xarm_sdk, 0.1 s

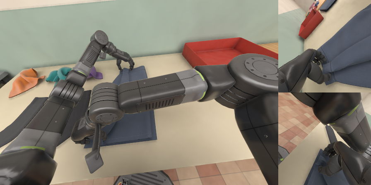R 248 223 37, 0 0 -100, -33 94 0, 45, tips 15 17 124, 21 77 125, 4 77 125, -13 77 122, -28 79 109. L 687 256 32, 10 4 -99, -34 94 0, 45, tips 15 -17 124, 21 -77 125, 4 -77 125, -12 -77 122, -27 -80 109. Base. Head 14 35. Camera 202 24 399, 62 20 -76, 24 -97 -6
right.set_servo_cartesian([247.9, 223.3, 37.0, -179.9, 0.1, -160.8])
right.set_gripper_position(401)
right.move_thumb(15.0, 16.5, 124.5)
right.move_index(21.1, 76.9, 125.3)
right.move_middle(4.1, 76.7, 125.3)
right.move_ring(-12.5, 77.2, 121.6)
right.move_little(-27.9, 79.1, 108.9)
left.set_servo_cartesian([687.1, 255.9, 32.4, -180.0, 6.0, -160.4])
left.set_gripper_position(399)
left.move_thumb(14.9, -16.7, 124.3)
left.move_index(21.0, -76.6, 124.9)
left.move_middle(4.2, -76.9, 125.5)
left.move_ring(-12.4, -76.9, 122.2)
left.move_little(-27.3, -79.6, 109.1)
base.move(0.0, 0.0, 0.0)
head.move(14.2, 35.5)

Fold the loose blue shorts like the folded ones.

right.set_servo_cartesian([250.0, 222.1, 60.2, -179.9, 0.1, -160.5])
right.set_gripper_position(398)
right.move_thumb(15.0, 16.9, 124.5)
right.move_index(21.3, 77.3, 125.5)
right.move_middle(4.2, 76.7, 125.4)
right.move_little(-27.3, 78.6, 109.5)
left.set_servo_cartesian([687.0, 255.5, 38.9, -180.0, 6.1, -160.4])
left.set_gripper_position(398)
left.move_thumb(15.0, -16.4, 124.4)
left.move_index(20.7, -77.2, 124.7)
left.move_middle(4.0, -77.4, 125.2)
left.move_ring(-12.4, -77.0, 122.1)
left.move_little(-27.2, -79.7, 109.1)
base.move(0.1, -0.2, 0.0)
